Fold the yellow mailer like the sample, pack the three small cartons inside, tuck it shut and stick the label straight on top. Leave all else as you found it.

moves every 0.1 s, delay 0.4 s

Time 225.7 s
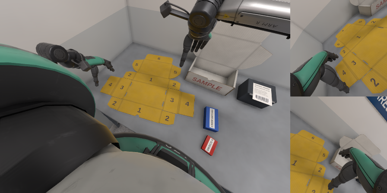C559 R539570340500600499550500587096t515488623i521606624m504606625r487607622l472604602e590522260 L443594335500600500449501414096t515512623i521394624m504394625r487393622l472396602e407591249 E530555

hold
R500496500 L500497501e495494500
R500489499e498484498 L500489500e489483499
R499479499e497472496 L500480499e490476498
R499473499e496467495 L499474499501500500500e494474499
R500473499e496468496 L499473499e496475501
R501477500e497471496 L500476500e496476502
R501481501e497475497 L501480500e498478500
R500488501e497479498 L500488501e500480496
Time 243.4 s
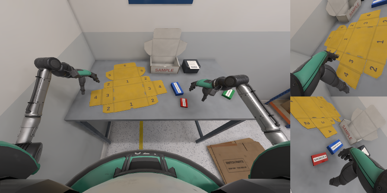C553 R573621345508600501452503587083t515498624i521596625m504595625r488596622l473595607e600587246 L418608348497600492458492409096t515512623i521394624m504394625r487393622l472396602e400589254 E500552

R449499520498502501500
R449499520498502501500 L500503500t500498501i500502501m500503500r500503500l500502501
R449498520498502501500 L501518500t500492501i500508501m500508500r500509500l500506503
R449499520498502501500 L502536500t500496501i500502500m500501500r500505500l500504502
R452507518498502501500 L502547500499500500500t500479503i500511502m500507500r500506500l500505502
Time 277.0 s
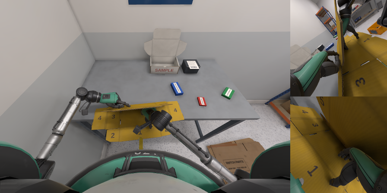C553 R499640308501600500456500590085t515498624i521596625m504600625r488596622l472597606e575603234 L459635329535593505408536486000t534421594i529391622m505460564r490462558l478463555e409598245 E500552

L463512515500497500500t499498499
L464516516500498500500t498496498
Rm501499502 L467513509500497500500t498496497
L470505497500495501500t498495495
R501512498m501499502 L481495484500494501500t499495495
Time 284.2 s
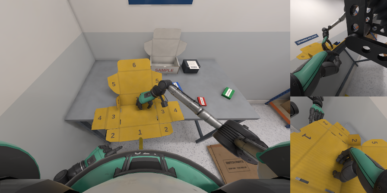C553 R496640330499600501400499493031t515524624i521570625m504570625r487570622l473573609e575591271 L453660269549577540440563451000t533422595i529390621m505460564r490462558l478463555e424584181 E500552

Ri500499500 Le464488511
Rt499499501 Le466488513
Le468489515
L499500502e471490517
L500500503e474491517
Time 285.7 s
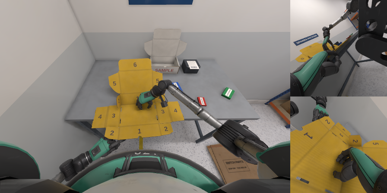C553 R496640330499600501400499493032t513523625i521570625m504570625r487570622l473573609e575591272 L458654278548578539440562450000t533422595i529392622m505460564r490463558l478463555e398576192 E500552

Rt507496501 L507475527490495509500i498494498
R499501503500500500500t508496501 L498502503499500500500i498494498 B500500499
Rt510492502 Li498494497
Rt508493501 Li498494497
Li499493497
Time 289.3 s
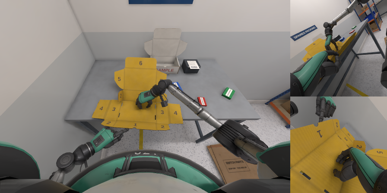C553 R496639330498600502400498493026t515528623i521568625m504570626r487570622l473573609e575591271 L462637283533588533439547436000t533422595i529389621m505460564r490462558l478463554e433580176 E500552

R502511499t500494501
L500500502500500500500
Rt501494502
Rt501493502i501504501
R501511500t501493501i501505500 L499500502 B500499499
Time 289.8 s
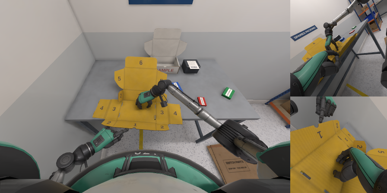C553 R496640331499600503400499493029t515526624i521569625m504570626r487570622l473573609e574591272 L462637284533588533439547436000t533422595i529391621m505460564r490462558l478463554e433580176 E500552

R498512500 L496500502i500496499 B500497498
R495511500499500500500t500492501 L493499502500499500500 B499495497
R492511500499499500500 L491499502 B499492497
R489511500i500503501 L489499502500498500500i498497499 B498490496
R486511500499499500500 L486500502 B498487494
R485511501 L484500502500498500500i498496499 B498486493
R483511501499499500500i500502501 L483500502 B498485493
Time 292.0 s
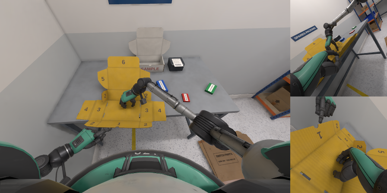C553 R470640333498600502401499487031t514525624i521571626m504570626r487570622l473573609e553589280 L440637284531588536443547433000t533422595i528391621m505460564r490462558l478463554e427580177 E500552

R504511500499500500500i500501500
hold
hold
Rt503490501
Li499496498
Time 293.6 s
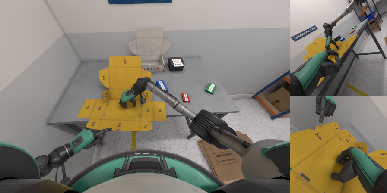C553 R470639332499600502401500486039t517516626i521570625m504570626r487570622l473573609e553589280 L440637283531588536443547433000t533422595i528387620m505460564r490462558l478463554e428580176 E500552

Rt499504499
hold
Rt500502500
Rt500499501
Rt500498501
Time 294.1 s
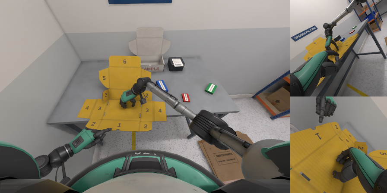C553 R470640332499600502401500486031t515524624i521569625m504570626r487570622l473573609e553589280 L440637283531588536443547433000t533422595i529390621m505460564r490462558l478463554e428580176 E500552

Rt500497501i499501501
hold
Rt501497500
Rt501497500
Ri501500500
Rt499500500i501500499
Rt500501500
hold
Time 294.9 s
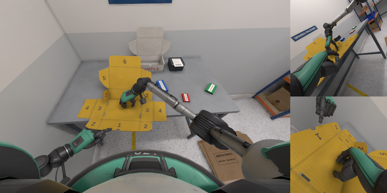C553 R470640332499600502401499486032t515523624i520570626m504570626r487570622l473573609e553589280 L440637283531588536443547433000t533422595i529390621m505460564r490462558l478463554e428580176 E500552

hold
Rt500501500
hold
Rt499501500
hold
hold
Rt499502500
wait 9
Rt499502499
hold
hold
hold
hold
hold
Rt500500501
hold
hold
Rt500499500
hold
Rt501499500
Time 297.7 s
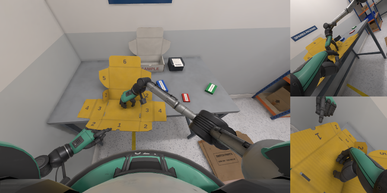C553 R470640332499600502401500487030t514525624i521570625m504570626r487570622l473573609e553589280 L440637283531588536443547433000t533422595i529390621m505460564r490462558l478463554e428580176 E500552

hold
Rt501498500
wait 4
L501500499
hold
hold
Rt501498501
hold
R501493502499503500500 L492501494
R503483505499508501500 L482504486500501500500
R503482508499512501500 L476512488502505498500
R504492508498515501500t500501500 L476520496504511495500
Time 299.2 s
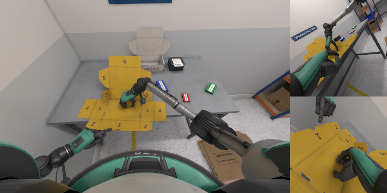C553 R470640332499600502401500487031t515524624i521570625m504570626r487570622l473573609e553589280 L440637283531588536443547433000t533422595i529390621m505460564r490462558l478463554e428579176 E500552

R503505507498513501500 L478524506505515494500
R502514505499508501500 L480525511505517494500
R500520502500504500500 L484523516505515494500
R500520501 L488521520504513495500
R500515500 L493514517503508497500
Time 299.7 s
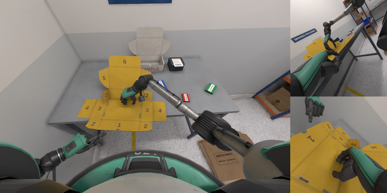C553 R471635335498600500400498504032t516523625i521570625m504570626r487570622l473573609e555589279 L431643279538585536439552441000t533422595i529390621m505460564r490462558l478463554e424581179 E500552

Rt498502499
L499502503
R502514499t498502500
Rt498503500
hold
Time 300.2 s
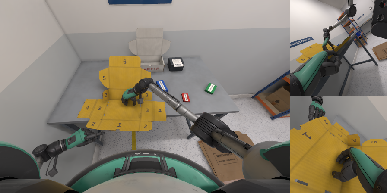C553 R471640337498600500401498510033t516522625i521570625m504570626r487570622l473573609e555590278 L426653287553579532433562460000t533422595i529390621m505460564r490462558l478463554e412592199 E500552

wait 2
Rt497504501
hold
Rm499500500 L500501502
Rt497504500
Rt497504500
L499501502
Rm501500500
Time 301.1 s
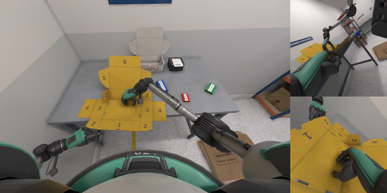C553 R471640337499600500401499510032t515523625i521570625m504570626r487570622l473573609e554590279 L426653288552579532432561459000t533422595i529390621m505460564r490462558l478463554e412592200 E500552

hold
Rt497505500 L504496509
Rt497505499 L510490517499500500500
L512480519498498502500
L510473514496495505500
L508469513495493507500
L507468515493493509500
L506471521492494511500i499499500
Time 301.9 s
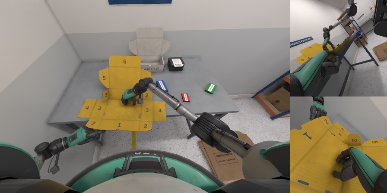C553 R471640337499600500401499510032t515523625i521570625m504570625r487570622l473573609e554590279 L427652290552579532433561459000t533422595i529390621m505460564r490462558l478463554e412593201 E500552

L506475525490496513500
Rt501502500 L506482530491497512500i499496499
Rm499500500 L506489533491498511500i498495498
Rt502501501 L504498533492499509500i498494498
Rt503501501 L503505532494501508500i498493498
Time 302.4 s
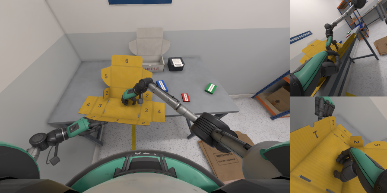C553 R471640337499600500401499510029t512526624i521570625m504570625r487570622l473573609e555590279 L431637297538588528430547447000t533422595i530394622m505460564r490462558l478463554e409588195 E500552

Rt503500501 L502512527495501506500
Rt504500501 L502515522496500504500i498495498
Rt504499501m501500500 L501512514i498496498
Rt504499501 L500507507
hold
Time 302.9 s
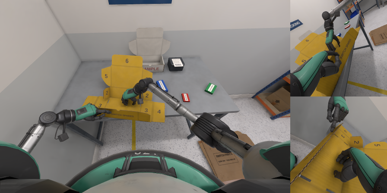C553 R471640337499600501401499510029t512526624i521570625m503570625r487570622l473573609e555590279 L434633311521596516424527441000t533422595i529391622m505460564r490462558l478463554e397587209 E500552

Rt505498501 L500505503499499502500
Rt506498501 Li497495498
hold
Rt506498501 Li496495498
Rt507497502
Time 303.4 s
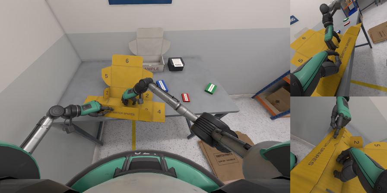C553 R471640337499600501400499510029t513526624i521570625m504570625r487570622l473573609e555590279 L435635316519597514423524441000t533422595i530390621m505460564r490462558l478463554e397589216 E500552

hold
hold
Rt508497501
Rt508496501 Li496495498
hold
Rt508496501
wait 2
Rt509495501 L486500499
L472495495
L463496491498500501500
L462500489498503501500i498499500
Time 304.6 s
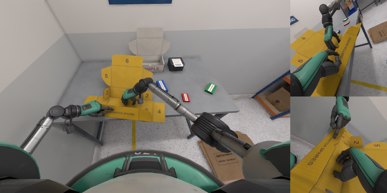C553 R471640338499600501400499510030t514525624i521570625m504570625r487570622l473573609e555590279 L435635316519597514422523441000t533422595i529390621m505460564r490462558l478463554e397589216 E500552

L460505489498506502500i498500500
Rt507494502 L460507491499508502500i499502501
L461511494499507501500
L462513498499505501500i500503502
Rt507494501 L465510506499508501500i500504502
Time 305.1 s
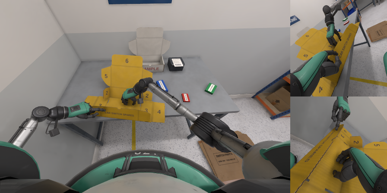C553 R471640337499600501400498510030t515525624i521570625m504570625r487570622l473573609e554590278 L421634311518598513421522443000t533422595i527384619m505460564r490462558l478463554e394585212 E500552

L471504516499513501500i501503501
Rt507493501 L486498527500515499500i501503501
L502495534501514497500i501501500
L516494534501512495500i500501500
L523495530501512495500
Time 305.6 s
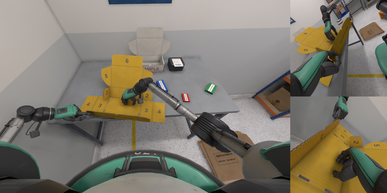C553 R471640338499600501400498510030t515524624i521570625m504570625r487570622l473573609e555590279 L401639312518598509412520458000t533422595i527389621m505460564r490462558l478463554e388582222 E500552

L529498523501512495500i500498499
L533500516501513495500i500497499
L534502508501514496500i500496499
L533503501501515497500
L530505493500514498500i500496499
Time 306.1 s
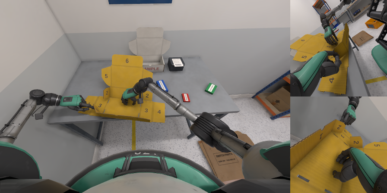C553 R471640337499600501400499510031t515524624i521570625m504570625r487570622l473573609e555590278 L407637325526596506406527478000t533422595i528394622m505460564r490462558l478463554e389583240 E500552

Rt507494502 L525506488500511499500
L515505490500507500500i501498499
Li501498499
hold
Rt507493501 Li501499499
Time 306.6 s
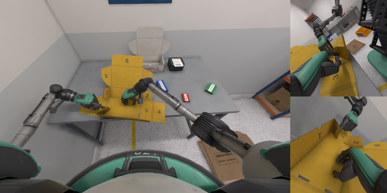C553 R471640337499600501400499510031t515524624i521570625m504570625r487570622l473573609e554590278 L425638325532595499405532503000t533422595i528389621m505460564r490462558l478463554e395587250 E500552

hold
L500499503i501501500
L499493516i501502500
L498484529500499500500
Rt507493501 L496474529500495499500i500501501
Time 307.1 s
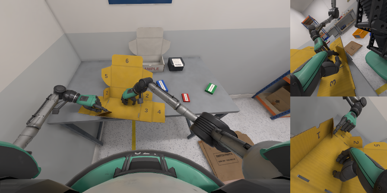C553 R471640337499600501400499510031t515524625i521570625m504570625r487570622l473573609e554590278 L426638324532595498405532506000t533422595i529388620m505460564r490462558l478463554e395587250 E500552

L495469518500491499500
L494465504500488498500
L495466496500487497500e485496476
L496478495500491498500
Rt506493502
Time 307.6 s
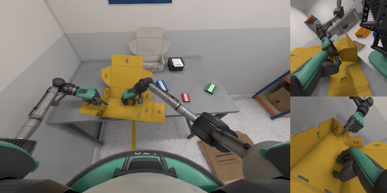C553 R471640337499600501400498510031t516524624i521570625m504570625r487570622l473573609e554590278 L425631333532595500405532501000t533422595i530390621m505460564r490462558l478463554e396585256 E500552

hold
hold
hold
hold
hold
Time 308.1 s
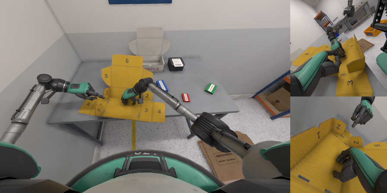C553 R471640337498600501400498509031t515524624i521570625m504570625r487570622l473573609e555590279 L424619333535594505407535488000t533422595i529390621m505460564r490462558l478463554e391584250 E500551

hold
Lt500501502i499500500m500500501
Lt499515515i497501501m500501513r500501502l500500501
Lt493546530i494504502m500490540r500502526l502505511
Lt488569528i494504503m499459556r497473558l499494540
Lt486570513i495505503m499436544r497438558l495460552
Lt489542500i497503501m499446519r498430532l492431533
Rt507493501 Lt493524495i499500500l496446508
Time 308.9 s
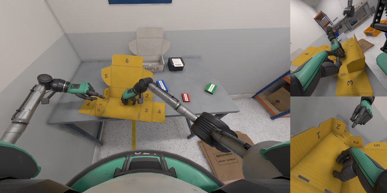C553 R471640337499600501400498510031t515524625i521570625m504570625r487570622l473573609e554590278 L423620333535594505407535488000t532431605i527390622m505462573r490464560l478463555e391584250 E500552

Lm500490499l498471493
Li500496499
Ll499494497
Ll499497498
hold
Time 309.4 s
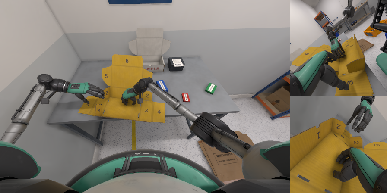C553 R471640337499600501400498510031t515524624i521570625m504570625r487570622l473573609e554590278 L424620333535594505407535488096t516508624i521397625m504396625r488395623l472404606e391584250 E500552

Ll500498499
hold
R504512496 L501500501500499501500t500492501i500506501m500503500r500502500l500503502
R509496495 L512498501498496505500t500487501i500512501m500508500r500507500l500509505
R516478493498503501500 L524495501497492511500t500484501i500515501m500512500r500511500
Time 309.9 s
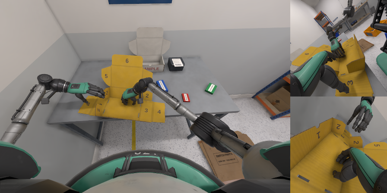C553 R471640337499600501400498510031t515524624i521570625m504570625r487570622l473573609e554590278 L424620333535594505407535488096t515512623i521394624m504394625r488394622l472399604e391584250 E500552

R528473492499508501500t501497500 L533492500497490515500t500486500i500512500m500512500r500510499l500509504
R542483488500514499500t495504499 L534490499497489515500t500486500i500512500m500512500r500510499l500510502
R551495486499517498500t494506499 L534491499496489515500t500487500i500511500m500512500r500511500l500512501
R552498486499518498500 L532492499497489514500t500487500i500512500m500512500r500513500l500512500
R551500486499518498500 L521495500498493509500t500490500i500512500m500512500r500512500l500511500
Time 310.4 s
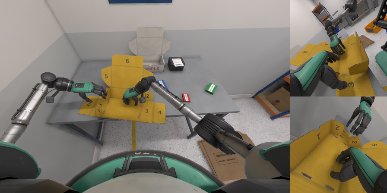C553 R477633334498600499401499514037t521518625i521570625m504570625r487570622l473573609e562591276 L431618332522598504405522478072t515495624i521410625m504406625r488405622l472407608e391583246 E500552

R549502486499517498500 L509498500t500498500i500505500m500512500r500512500l500505500
R539512489499513498500 Lt500499500i500505500m500505500r499506500l500504500
R526523493499509498500 L499501500500500500500t500498500m500505500r500505500
R512526497 Li500502500r500504500
R504521500 L500502500t501494499i500504499r500503500
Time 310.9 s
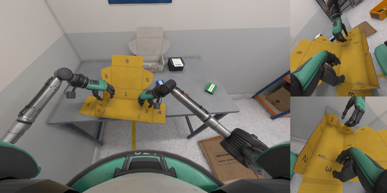C553 R500632328501600499409501541032t515523624i521570625m504570625r487570622l473573609e579593264 L442615332502600501407503464038t515478624i521427626m504423625r488421621l472425609e390582249 E500552

R500512500500500500500 L509515499500500501500t500500501i501500500
Ri499502501 L518532498499500502500t500500501i500499500
L524543498t500501500
Ri499503501m499503501 L523543499499500502500
L516535499
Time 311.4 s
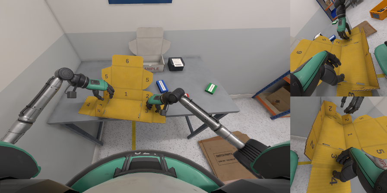C553 R510640326502600498414502551030t515523624i522568624m504568624r487570622l473573609e587594255 L444617332502600501407502464029t515475624i521432625m504430625r488429621l472427609e391583249 E500552

Rt500501500i500504502 L507526500
Rm500503502 L501521500
Ri500505502m500503502 L500520501
L500513501
Ri500506501m500503501 L499508500
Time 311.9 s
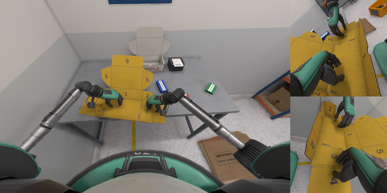C553 R510640326501600498414502551030t515523624i521568624m504569624r487570622l473573609e587594255 L453634331499600500407499464031t515476624i521430625m504430625r488429621l472427609e396589249 E500552

Ri500506501m500503501
Ri500506501 Lm500498501
Lt500500501i500497502
Ri500507501 Lm499497501
hold
Rm501502501 Li500495501
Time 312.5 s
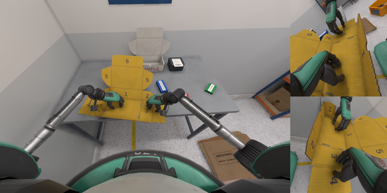C553 R510640326501600499414501551030t515524624i521568625m504570625r487570622l473573609e587594255 L453639332500600500407500464029t515476624i521432625m504431625r488429621l472427609e398590249 E500552

Rt500499500i500507501
R500509500 Li500494501
Ri500508502 Lt500501500
hold
R503508499 L501508496i500494501m501500501
R506508498 L503507491i500493501
R508508498i500508501m500501501 L506507485i501493501
R511507497 L508507481i501493501
R513507497m499498500 L509507479t500501499m500499500
R513507497i499501500m499496500 L509507479i502496501
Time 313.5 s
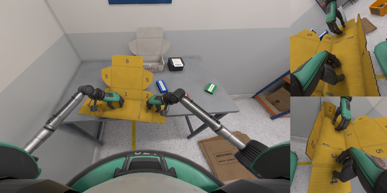C553 R510640326500600499414501551032t515524624i521570626m505572626r487570622l473573609e588594254 L453639331500600501407501464030t515476625i520432625m504430625r488429621l472427609e398590248 E500552

R511508497i499496500 L508507481
R510507498i499492499m500497500 L507506484t501500500
R506507498i499491499m500498500 L504506490t500499501i502498501
R504507498i500490499
Ri500491499
